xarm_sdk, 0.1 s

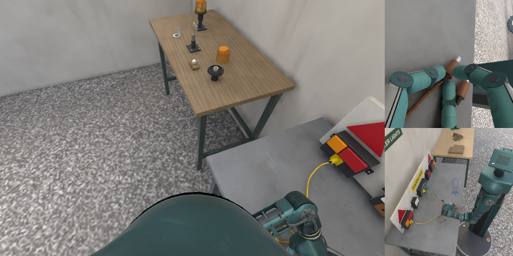R 43 -319 19, -82 16 -55, -10 90 42, 13, tips 0 -14 153, 13 8 153, -13 8 153. Base. Camera 103 4 700, 58 3 -81, 5 -100 0
arm.set_servo_cartesian([43.0, -319.1, 18.7, 142.9, -46.5, -144.7])
arm.set_gripper_position(76)
arm.move_thumb(0.0, -14.3, 152.7)
arm.move_index(13.3, 7.7, 152.6)
arm.move_middle(-13.0, 7.5, 152.6)
base.move(0.0, 0.0, 0.0)

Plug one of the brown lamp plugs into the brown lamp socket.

arm.set_servo_cartesian([39.9, -318.3, 16.6, 142.9, -46.5, -144.7])
arm.set_gripper_position(20)
arm.move_thumb(0.0, -9.6, 152.8)
arm.move_index(9.4, 4.8, 152.5)
arm.move_middle(-8.6, 4.9, 152.6)
